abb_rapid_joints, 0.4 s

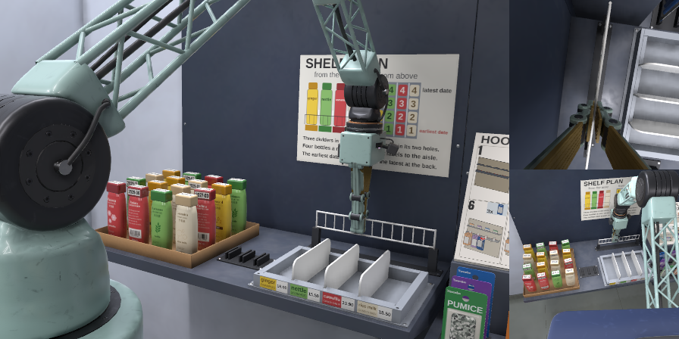R joints 6 50 88 0 42 84, 902 -89 86, 0 0 -100, -100 0 0, 3. Torso joints 160. Base. Camera -309 -500 453, 84 51 -18, 52 -86 2
MoveAbsJ [5.9,50.0,87.9,0.3,42.0,83.6], vmax, fine, tool0;
g_MoveTo 2.9;
Set_torso [160.3];
Set_base [0.0,0.0,0.0];

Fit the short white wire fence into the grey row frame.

MoveAbsJ [5.9,48.4,87.8,0.3,43.6,83.6], vmax, fine, tool0;
g_MoveTo 0.0;
Set_base [-0.1,0.0,0.0];
